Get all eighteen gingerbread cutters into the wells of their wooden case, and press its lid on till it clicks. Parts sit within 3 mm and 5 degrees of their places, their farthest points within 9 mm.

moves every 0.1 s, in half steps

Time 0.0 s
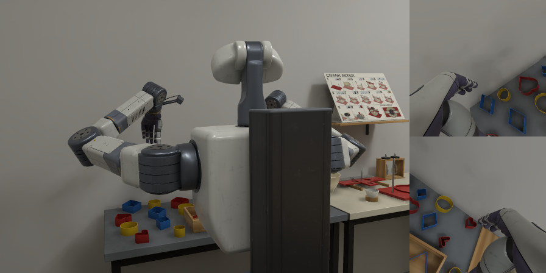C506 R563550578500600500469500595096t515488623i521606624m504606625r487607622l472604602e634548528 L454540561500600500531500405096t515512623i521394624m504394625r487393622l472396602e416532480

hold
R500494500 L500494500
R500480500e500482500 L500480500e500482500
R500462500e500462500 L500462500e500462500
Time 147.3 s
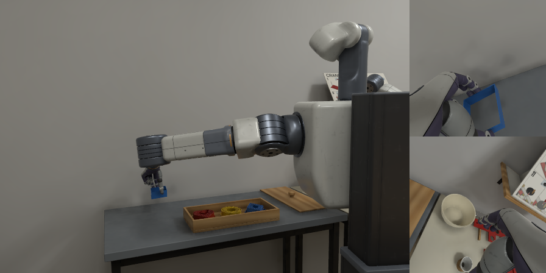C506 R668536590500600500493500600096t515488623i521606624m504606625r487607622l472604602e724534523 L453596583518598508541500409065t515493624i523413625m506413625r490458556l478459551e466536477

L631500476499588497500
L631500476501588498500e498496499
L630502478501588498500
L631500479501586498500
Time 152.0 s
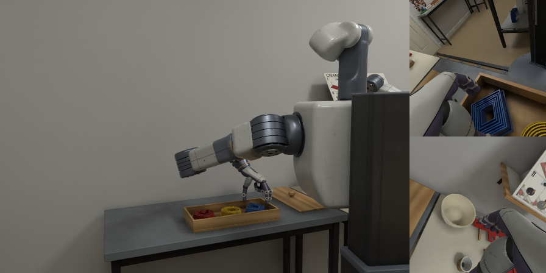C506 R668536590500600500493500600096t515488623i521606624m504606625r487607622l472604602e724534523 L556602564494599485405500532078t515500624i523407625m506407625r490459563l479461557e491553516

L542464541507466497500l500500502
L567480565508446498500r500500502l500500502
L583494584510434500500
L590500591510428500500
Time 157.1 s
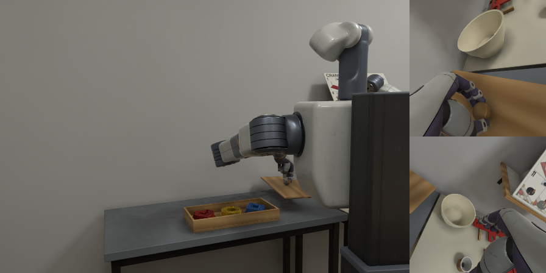C506 R668536590500600500493500600096t515488623i521606624m504606625r487607622l472604602e724534523 L599596609499600500440500420022t515474624i524437626m507436625r490458556l478459551e523549538

L416488432500544500500
L412494430498548499500e400496451
L411498429498548499500
L411498431498548499500
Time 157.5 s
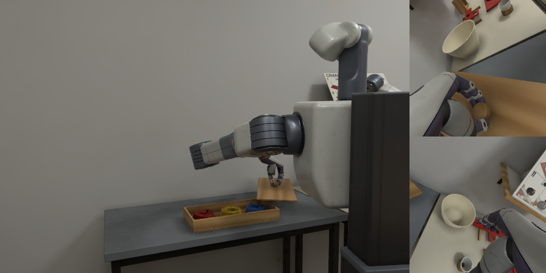C506 R668536590500600500493500600096t515488623i521606624m504606625r487607622l472604602e724534523 L581595595500600500418500443023t515474624i523437626m507436625r490458556l478458551e503549528

L411498429500548500500
L412498430500548500500
L412500430497546501500
L410500430497548501500
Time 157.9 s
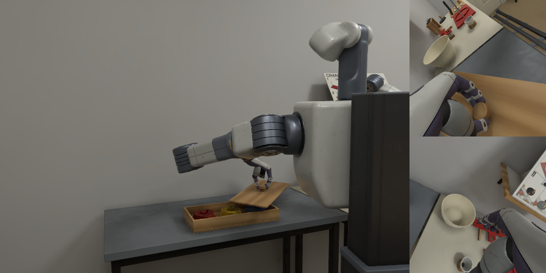C506 R668536590500600500493500600096t515488623i521606624m504606625r487607622l472604602e724534523 L564595581500600500404500472023t515474624i523437626m507436625r490458556l478458551e489549516

L410500430498548499500
L410500430500548500500e450486441
L410500430500546500500e457484446
L412500430499546502500e462482449
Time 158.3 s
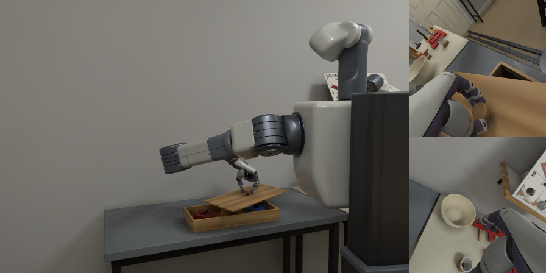C506 R668536590500600500493500600096t515488623i521606624m504606625r487607622l472604602e724534523 L546595568500600501400500504023t515474624i523437626m507436625r490458556l478458551e479547505

L412502430497548501500t507460481r500499500
L418502436497548501500
L428502446497546501500
L450502460500540500500
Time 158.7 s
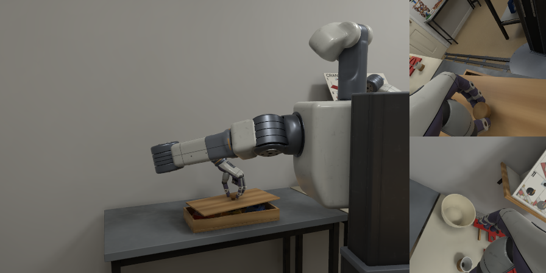C506 R668536590500600500493500600096t515488623i521606624m504606625r487607622l472604602e724534523 L531595556500600501407500536023t518474624i523436626m507437625r490457556l478458551e474544496

L468500476500530500500
L486500488497518501500
L495498497497508501500
Lt503460481m498519491
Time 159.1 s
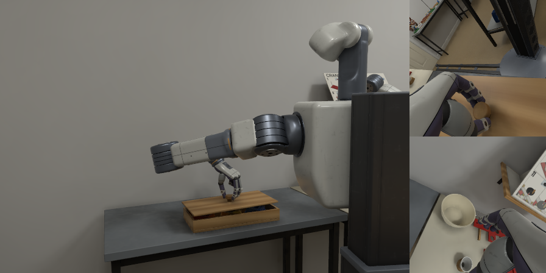C506 R668536590500600500493500600096t515488623i521606624m504606625r487607622l472604602e724534523 L528596553500600500411500546023t518474624i523436626m507437625r490457556l478458551e473544495

hold
L501498498
hold
hold
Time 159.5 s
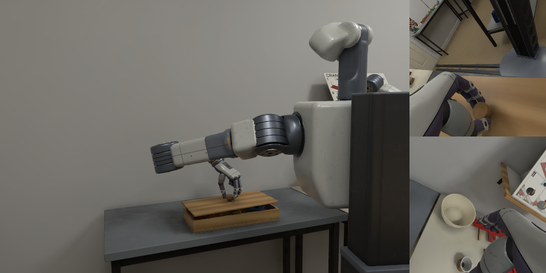C506 R668536590500600500493500600096t515488623i521606624m504606625r487607622l472604602e724534523 L528596553500600500411500546022t518474624i523436626m506437625r490457556l478458551e474544495

Lt502460481m499518491
L500498500500502500500
L502498501
L503498502502506501500
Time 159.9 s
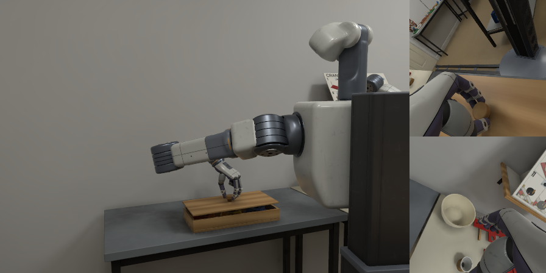C506 R668536590500600500493500600096t515488623i521606624m504606625r487607622l472604602e724534523 L528596554500600500412500547022t516474624i523436626m506437625r490457556l478458551e474544496

L504496501502510501500
L504496501500510500500
L503496502500506500500t502460482
L502498501500504500500
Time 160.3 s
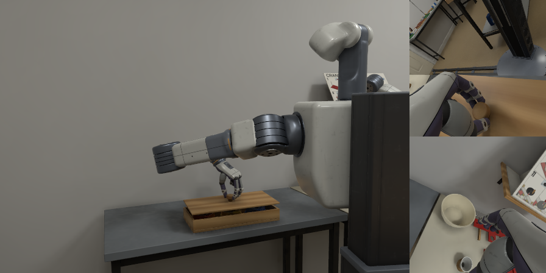C506 R668536590500600500493500600096t515488623i521606624m504606625r487607622l472604602e724534523 L529596554500600500415500552022t516474624i523436626m505437625r490457556l478458551e475545498

hold
hold
hold
L500496500500498500500
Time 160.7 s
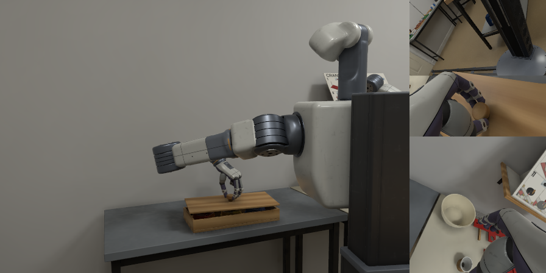C506 R668536590500600500493500600096t515488623i521606624m504606625r487607622l472604602e724534523 L528596554500600500415500553022t514474624i523436626m505437625r490457556l478458551e475545498

L500496500500496500500
L501498498500492500500
L501498498500488500500
L501498498500488500500
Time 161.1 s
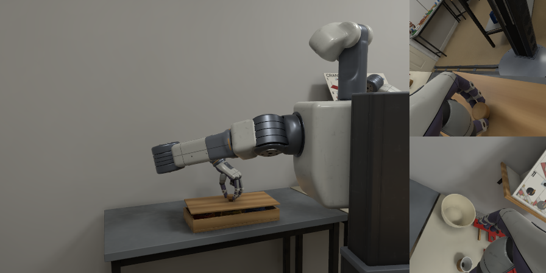C506 R668536590500600500493500600096t515488623i521606624m504606625r487607622l472604602e724534523 L529596554500600500412500547022t514474624i523436626m505436625r490457556l478458551e474545497

L500496500500492500500
hold
hold
hold
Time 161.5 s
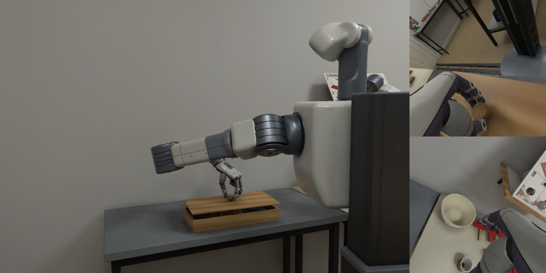C506 R668536590500600500493500600096t515488623i521606624m504606625r487607622l472604602e724534523 L529596554500600500411500545022t514474624i523436626m505436625r490457556l478458551e474545496

L500498500500498500500
L500500500500496500500
L501504498
L501508498500498500500
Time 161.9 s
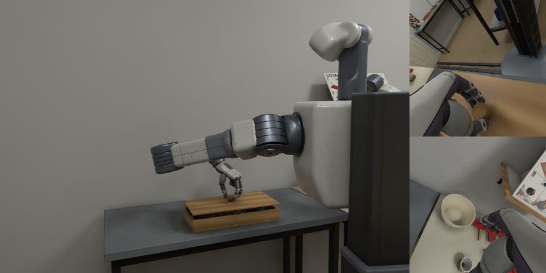C506 R668536590500600500493500600096t515488623i521606624m504606625r487607622l472604602e724534523 L529597554500600500410500543022t514474624i523436626m505436625r490457556l478458551e474545496

L501512498
L500514500
L500514500
L500512500t506461482
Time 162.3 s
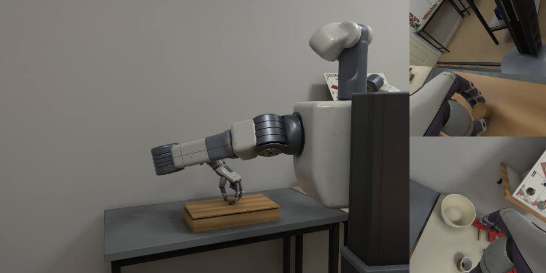C506 R668536590500600500493500600096t515488623i521606624m504606625r487607622l472604602e724534523 L529600554500600500410500543022t514474624i523436626m505436625r490457556l478458551e474546495

L500510500
L500508500
L500506500
hold
hold
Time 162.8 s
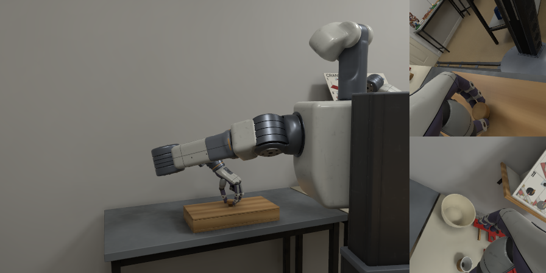C506 R668536590500600500493500600096t515488623i521606624m504606625r487607622l472604602e724534523 L529601554500600500410500543022t514474624i523436626m505437625r490457556l478458551e474547495

hold
L500508500
L500512500
L500518500
L500524500e500500500
L500528500
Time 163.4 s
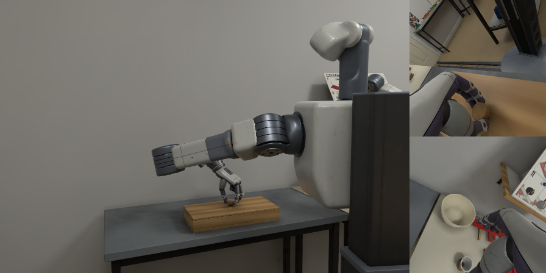C506 R668536589500600500493500600096t515488623i521606624m504606625r487607622l472604602e724534523 L529602554500600500410500543022t514475624i523437625m505437624r490457556l478458551e474546496

L500532500
L500532500
L499534502
L499534502
hold
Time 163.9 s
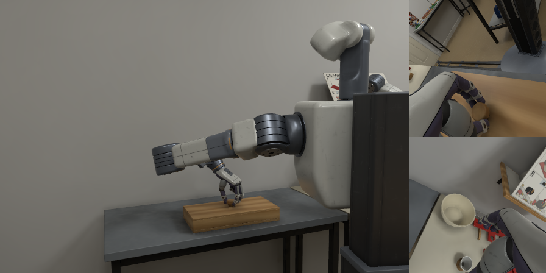C506 R668536589500600500493500600096t515488623i521606624m504606625r487607622l472604602e724534523 L529602554500600501410500543022t514475624i523438625m506438624r490457556l478458551e474546496

hold
L499526502
L499516502
L499508502
L500502500
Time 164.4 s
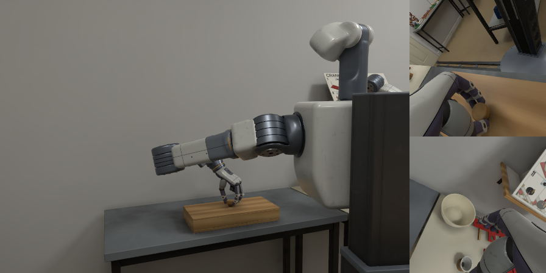C506 R668536590500600500494500600096t515488623i521606624m504606625r487607622l472604602e724534523 L529602554500600500410500543022t514475624i523437625m506438624r490457556l478458551e474546496

L500498500
L500494500
L500494500
L500492500
Li498521491m500519490
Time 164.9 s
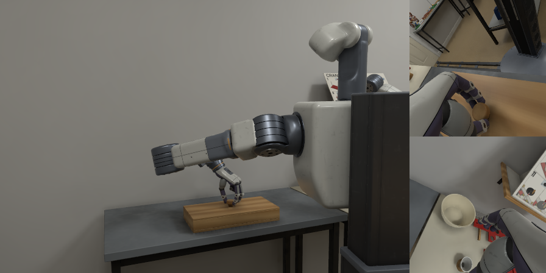C506 R668536590500600500493500600096t515488623i521606624m504606625r487607622l472604602e724534523 L529601554500600500410500543022t514475624i523437625m506437625r490457556l478458551e474546495

hold
hold
L499492497502500501500
hold
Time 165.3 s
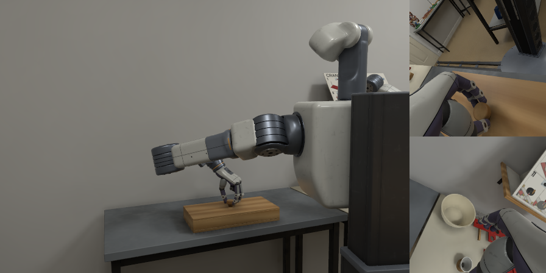C506 R668536590500600500493500600096t515488623i521606624m504606625r487607622l472604602e724534523 L529601554500600500410500543022t516475624i526438625m509437625r490457556l478458551e474546495

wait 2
L498498499t502478494i497510497m498510496
L498500499t500499500i500501500m500501500
Lt500502500i500498500m500498500
L498502499t500504500i500496500m501496500
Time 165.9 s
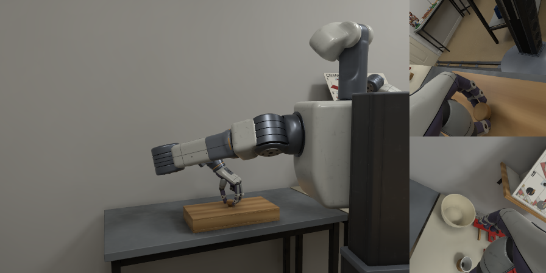C506 R668536590500600500493500600096t515488623i521606624m504606625r487607622l472604602e724534523 L529601554500600501410500543026t516478625i527437626m509436625r490457556l478458551e474546495

L498502499t500508499i501488499m500489499r500501502l500501501
L500498500t500519499i499476499m499478499r500502504l500500503
L501486498t499517500i499478500m498477500r500501503l500501504
L500468500t499510500i497486500m498486500r500501506l501503504
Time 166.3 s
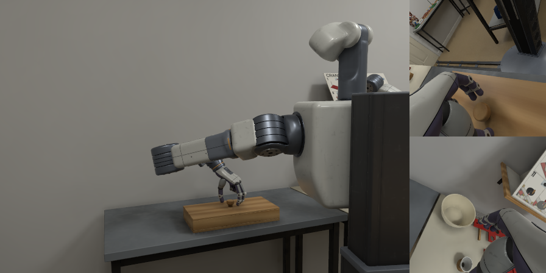C506 R668536590500600500493500600096t515488623i521606624m504606625r487607622l472604602e724534523 L529601554500600500410500543063t516493624i526415625m508415625r490459560l478459554e474546495

L500444500i498496500r500501505l501502504
L500424500m499500500r500501505l501501504
L502408497r500500502
L503404492r500500502e493466500
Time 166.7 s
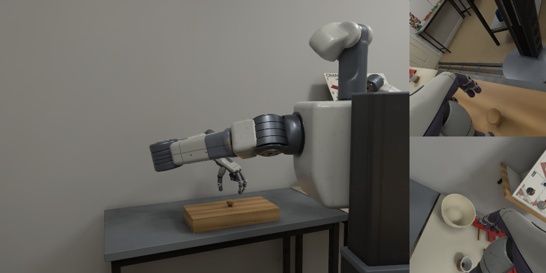C506 R668536590500600500493500600096t515488623i521606624m504606625r487607622l472604602e724534523 L529586554500600501410499543070t515496624i524411625m507411625r490460565l479461559e473542495

L507416483l500500501
L507430476
L509456472
L509478472
